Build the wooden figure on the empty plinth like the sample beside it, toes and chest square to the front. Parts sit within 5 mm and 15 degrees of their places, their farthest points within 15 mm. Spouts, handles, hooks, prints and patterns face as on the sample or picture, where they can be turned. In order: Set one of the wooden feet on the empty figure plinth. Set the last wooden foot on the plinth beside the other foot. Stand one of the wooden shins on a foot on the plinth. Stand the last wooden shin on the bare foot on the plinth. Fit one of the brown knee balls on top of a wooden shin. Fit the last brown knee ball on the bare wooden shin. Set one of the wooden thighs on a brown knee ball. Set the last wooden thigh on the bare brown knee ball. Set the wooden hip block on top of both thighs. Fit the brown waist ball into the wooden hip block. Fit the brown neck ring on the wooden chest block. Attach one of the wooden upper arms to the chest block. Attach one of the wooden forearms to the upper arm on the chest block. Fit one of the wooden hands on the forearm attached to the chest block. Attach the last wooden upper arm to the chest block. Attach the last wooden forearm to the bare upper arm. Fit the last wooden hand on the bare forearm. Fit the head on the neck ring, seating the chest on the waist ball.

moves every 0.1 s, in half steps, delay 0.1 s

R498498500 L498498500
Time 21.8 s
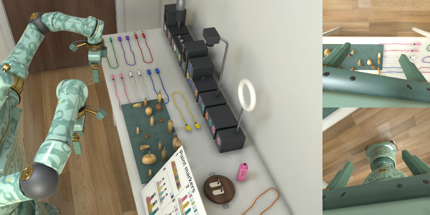C547 R440751448500600500503500400110e429705377 L441762547501600500496500600110e380727581

R498494500 L498494500
R496482499e492480500 L498482500e498488500
R496466499500500498500e484462501 L496466499500500498500e496474499
R494452499e479450502 L494454499e494460497
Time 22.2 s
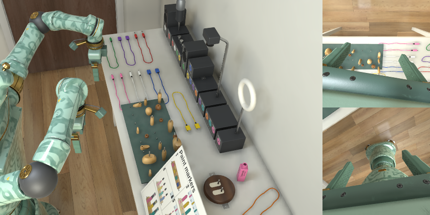C547 R440747448500600500503500400110e427700377 L441758547501600500496500600110e380724581

R496448499e479448504 L496446499e497454495
R500446500e479448504 L500444500e497450493
R500454500e483454505 L500454500e497454495
R498460500e485458503 L498460498e497458495
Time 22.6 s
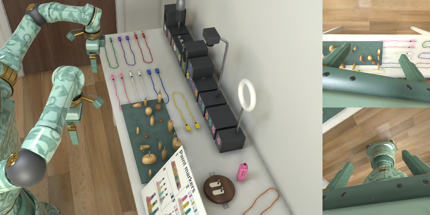C547 R439736448501600500503500400110e423690377 L440747548501600500496500600110e379714580

R500460500e485458503 L498460498e497460495
R500462500e487460504 L500462500e497460495
R500464500e489462502 L500464500e497460495
R500462500e489460504 L500462500e497458495
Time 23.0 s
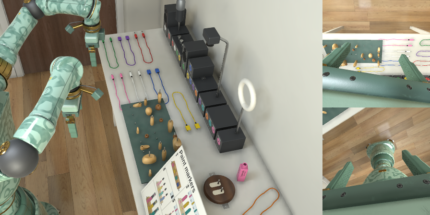C547 R439728448501600500503500400110e420681378 L440738547501600500496500600110e378705579

R500462500e487458504 L500462500e499460496
R500464500e489460504 L500464500e499462496
R502474500e494468501 L502474500e498466498
R502490498500500502500e498482502 L502490498500500502500
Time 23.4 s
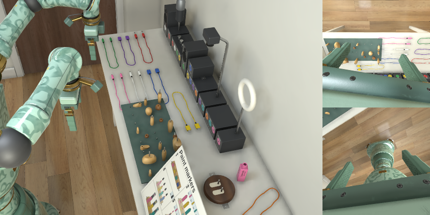C547 R439720448501600500503500400110e418672379 L441731548501600500496500600110e378696578

Re500496500
L500500500500500500500
hold
hold
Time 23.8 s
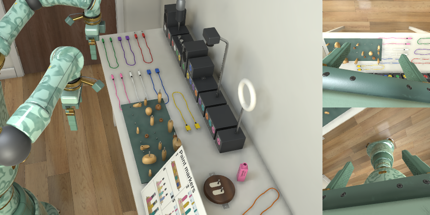C547 R440721448500600500503500400110e418672379 L441731547501600500496500600110e378696578

hold
hold
B502498501
B505497502
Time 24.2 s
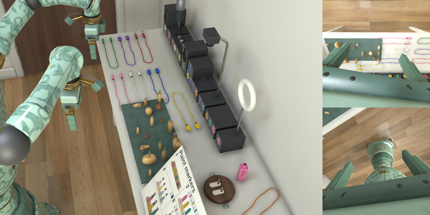C547 R440721448500600500503500400110e418672379 L441731547501600500496500600110e378696577

B507495503
B508494503
B509493504
R498498500 B511492505
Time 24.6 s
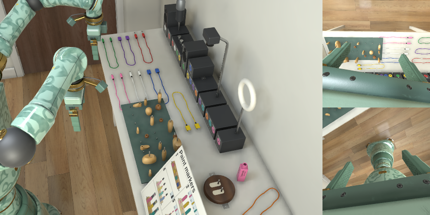C547 R443721446500600500504500400110e422672377 L444731546501600500495500600110e380696576

B513490506
B515489507
B517488507
B518487508
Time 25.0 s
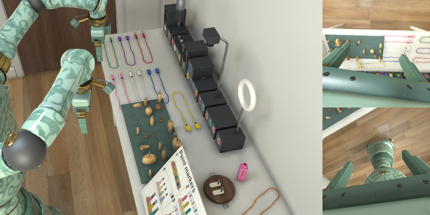C547 R450721444500600500506500400110e430672375 L448731544501600500493500600110e384696572

B519486509
B520485509
B522484509
B523484510
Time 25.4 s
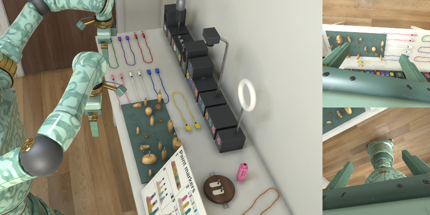C547 R459720441500600500509500400110e441672371 L454731541501600500490500599110e390696567

B525483511
B526482511
B526481512
B527480512
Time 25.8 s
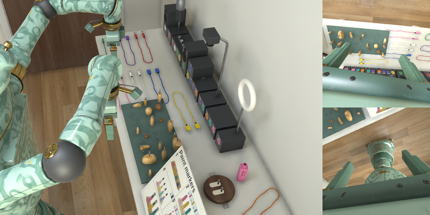C547 R470721438500600500512500401110e455672368 L463731537501600500487500599110e397696562

B528480512
B528480512
B528479513
B529479513
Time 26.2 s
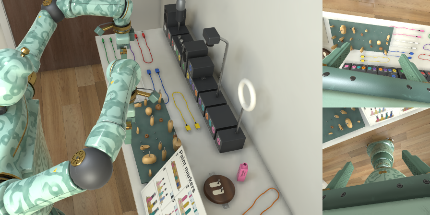C547 R483721435500600500516500401110e470672364 L472731534501600500483500599110e405696556

B529479513
B530479513
B530479513
B529479513
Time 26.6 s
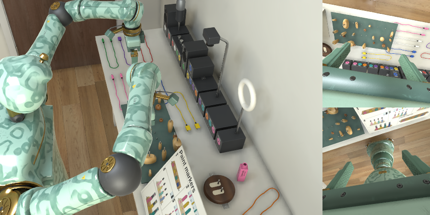C547 R497721432500600500520500402110e487672361 L481731531501600500479500598110e414696550

B528479512
B528479512
B528480512
B528480512
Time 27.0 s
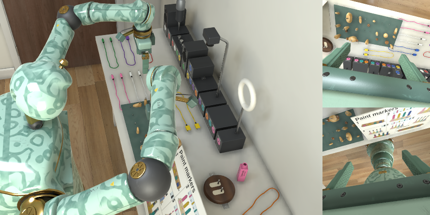C547 R510721429500600500523500403110e502672358 L491731527501600500475500597110e423696544

B527480512
B526481512
B525482511
B524483510
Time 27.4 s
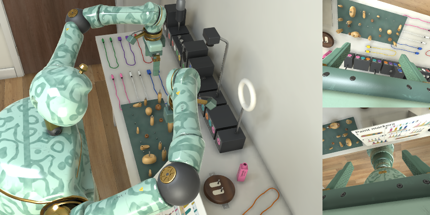C547 R522720428500600500527500404110e517672356 L499731525501600500472500596110e431696539

B523484510
B522485510
B520485509
B518486508
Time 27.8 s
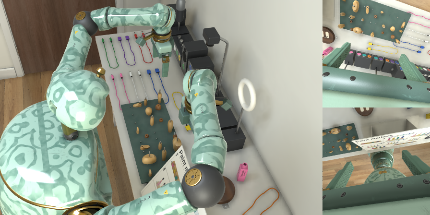C547 R532721427500600500529500404110e529672355 L507731524501600500469500595110e438696536

B517487508
B516489507
B514490506
B513491505
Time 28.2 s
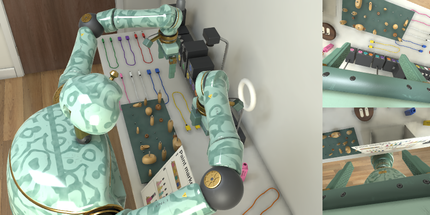C547 R540721426500600500532500405110e538672354 L512731522501600500467500594110e443696533

B511492505
B509493504
B507495503
B505496502
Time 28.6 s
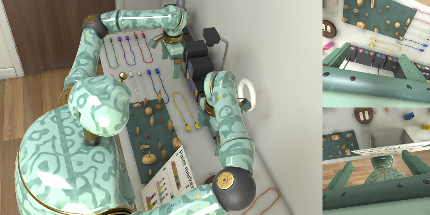C547 R544721426500600500533500405110e544672354 L516731522501600500466500594110e446696532

B503497502
hold
hold
hold
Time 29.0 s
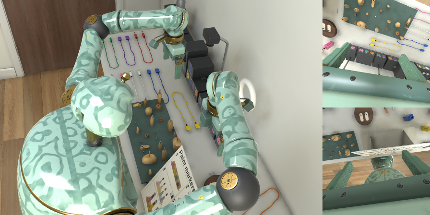C547 R545721426500600500533500406110e545672354 L516731521501600500466500594110e447696531

hold
hold
R502500490 L493506503500504500500
R506500479 L486514511500510500500
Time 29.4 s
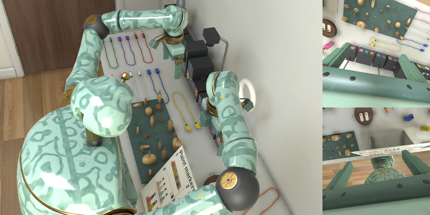C547 R545721425500600500533500406110e545672353 L516732522501600500467500594110e446696531

R514498460 L475528522500518500500
R519498443 L465540532500524500500
R525498423 L455550540500532500500
R529500414 L448558545500536500500
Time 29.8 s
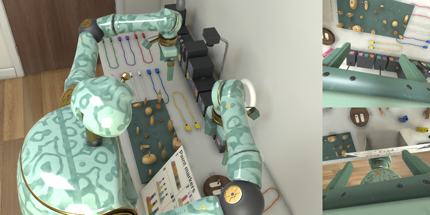C547 R549720414500600500533500406110e546673341 L509740528501600500484500599110e439704533

R528500420 L446560546500538500500
R523498433 L446560548500538502500
R517498454 L448560549500538502500
R509500473 L448560547500538500500
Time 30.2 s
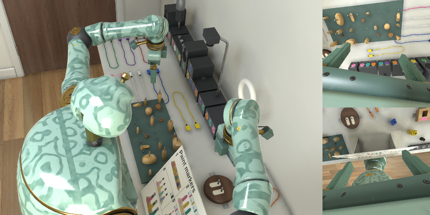C547 R554721399500600500533501406110e546674328 L497753539500600499513501599110e427713533

R503500486 L453556544500534500500
L460546537502528500500
L470532527502520500500
R500498500 L483518515500514500500
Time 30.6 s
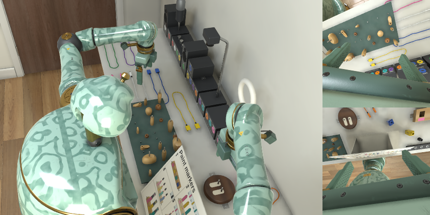C547 R555721398500600500533500406110e545674326 L489764547500600500533500594110e419717531

L491508506
hold
hold
hold
hold
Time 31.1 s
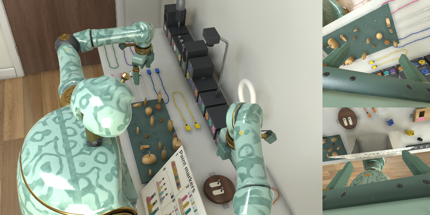C547 R555720398500600500533500406110e545674326 L488765548500600500536500593110e418717531

hold
hold
L500498498
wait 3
L497510504500498500460
L496526507500492498460
L495548515500486498460
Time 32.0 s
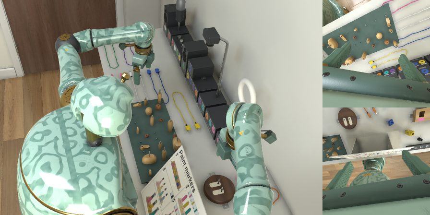C547 R555720398500600500533500406110e545674326 L487766548500600500535500594078e418718531

L492568521500480500460
L491588527502474500474
L490600531502470498500
L488604532500468498500
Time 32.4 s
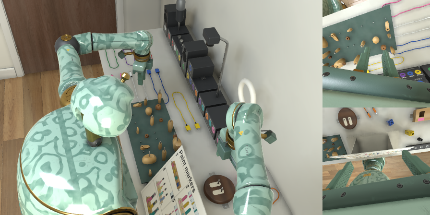C547 R555720398500600500533500406110e545674326 L486783553500600500519500598028e418719531

L488604532500468498500
L490604533502468498500
L490602533502470498500
L491594527500476498500
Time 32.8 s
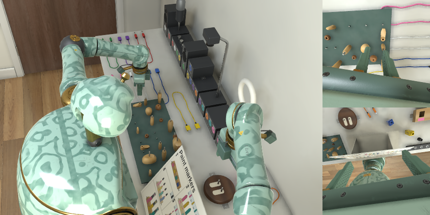C547 R555720398500600500533500406110e545674326 L484805560500600500495500600028e426720533

L492580519500482498500
L496558509502488500500
L500536502
L500516500
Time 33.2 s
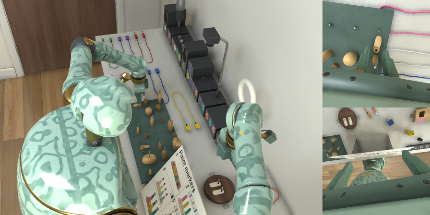C547 R555720398500600500533500406110e545674326 L482821564500600501484499599028e433723534

hold
hold
hold
L500510500
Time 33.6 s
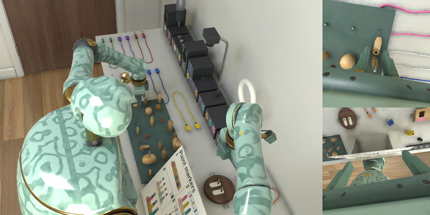C547 R555720398500600500533500406110e545674326 L483822564500600501484499599028e433723534

L500520500
L500524500
L498520500
L498510500
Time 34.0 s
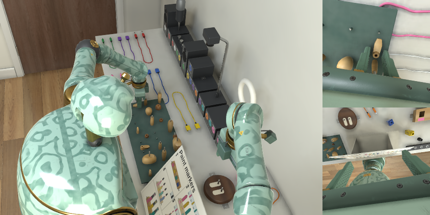C547 R555720398500600500533500406110e545674326 L482827564500600501484499599028e436725534

hold
L500500500
L500500500498500500473
hold
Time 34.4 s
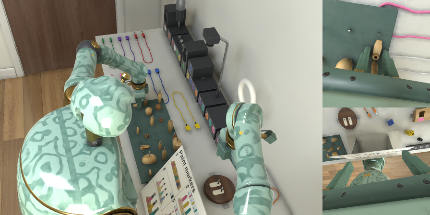C547 R555720398500600500533500406110e545674326 L482827564500600500484500599016e436725534

hold
hold
L500492500
L500480500
L503460496
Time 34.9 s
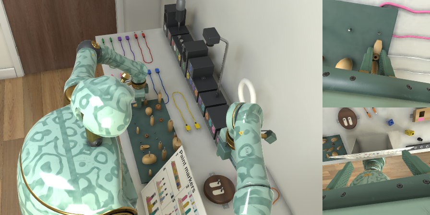C547 R555720398500600500533500406110e545674326 L483826564501600500484500599016e435725534

L508438491
L520432481
L535442466500498500500
L554460452
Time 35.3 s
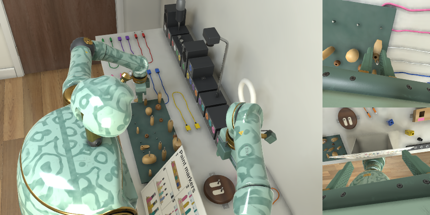C547 R555720398500600500533500406110e545674326 L486814561501600501483500599016e430721533

L570474436500498500500
L578480426500498500500e550490506
L579482422500498500500
L579482422500498500500
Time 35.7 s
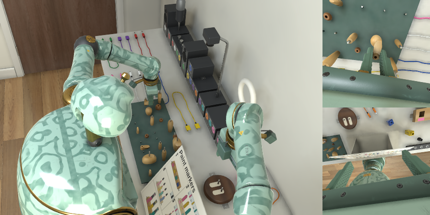C547 R555721398500600500533500406110e545674327 L501808547501600501482499598016e439719534

L575484419
L573484419498498500500
L572484416498496500500
L572488414
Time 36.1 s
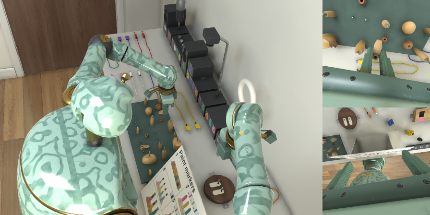C547 R555720398500600500533500406110e545674327 L517805530501600501480500598016e454718533

L570492412500498500500
L566498411500498500500e582492475
L564502411e586494468
L565504409500498498500
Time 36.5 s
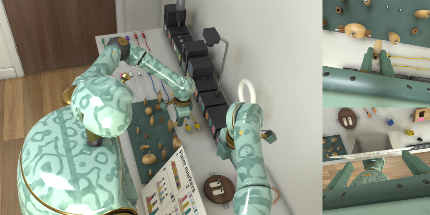C547 R555720398500600500533500406110e545674326 L532804511500600501478499598016e472717528

L563506406
L561506408500498500500
L559504406498496500500
L557504405
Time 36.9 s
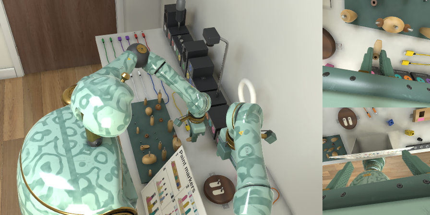C547 R555721398500600500533500406110e545674327 L546805491500600501476499597016e490719517

L554506403500498498500
L554504403500498498500
L552504400e562506424
L550504402500498500500
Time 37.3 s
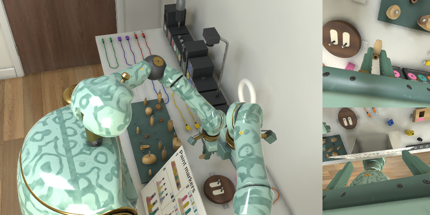C547 R555720398500600500533500406110e545674327 L558806470500600501474499597016e504721502

L548504403
L540508412498498498500
L530518432
L519524457
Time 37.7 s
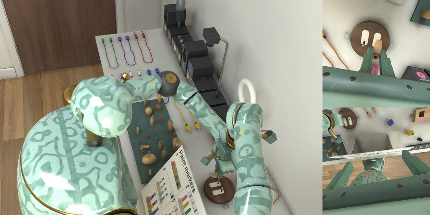C547 R555720397500600500533500406110e545674326 L568808450500600500473500596016e513726485

L508526481
L501520494
hold
L498502502
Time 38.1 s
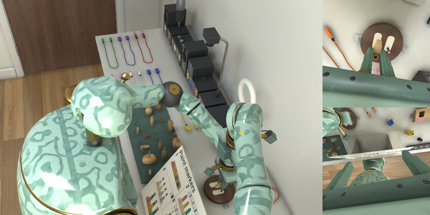C547 R555720398500600500533500406110e545674326 L570813446501600500473500596016e514729482

hold
hold
hold
L500508500502498500500
L500518498
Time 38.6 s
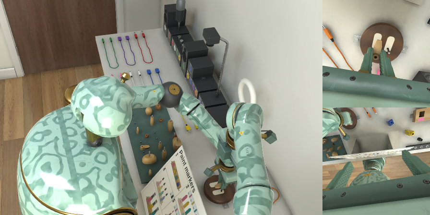C547 R555720398500600500533500406110e545674326 L570814446501600501472500596016e514729481

L498522498
L500520498
L500524500
L500530500
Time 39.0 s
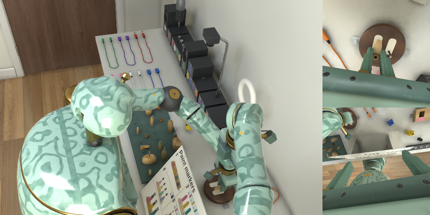C547 R555720398500600500533500406110e545674326 L570819446500600501472499596016e514733479

L500530500
L498522500
L498512500
hold
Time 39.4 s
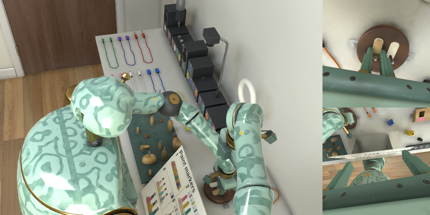C547 R555720398500600500533500406110e545674326 L570824446501600501472499596016e514737478

hold
hold
L500500500500500500510
hold
hold
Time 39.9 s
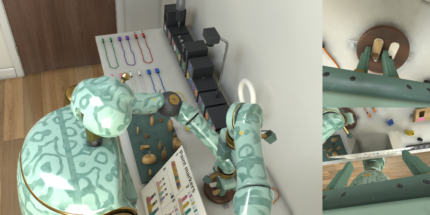C547 R555721398500600500533500406110e545674326 L570825446501600501472499596026e514737478

hold
L498492500
L500482500
L499468506e502472513
L497454516e499462526
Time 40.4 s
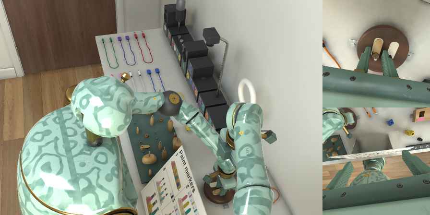C547 R555720398500600500533500406110e545674326 L570822446501600501472499596026e514734479

L492454541e491462545
L486468571e480472561
L480480594500498502500e470478571
L474486601500496502500
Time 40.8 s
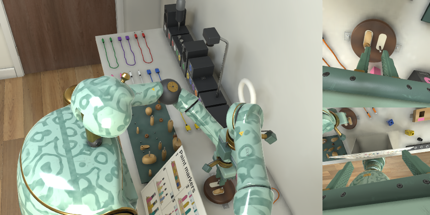C547 R555720398500600500533500406110e545674326 L568814457501600501472499596026e510727492

L466486601
L458486600500498500500
L448486598500496500500
L439484592
